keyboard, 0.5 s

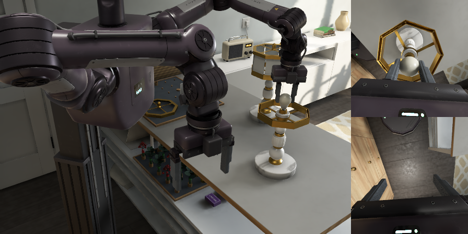R 53 473 606, 0 100 0, 88 0 47, 110. L 388 552 1142, 0 100 0, 100 0 -5, 42. Base. Camera 1594, 0 48 88, 100 1 0

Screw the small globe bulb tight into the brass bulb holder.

L> d1 s1 e57 x9
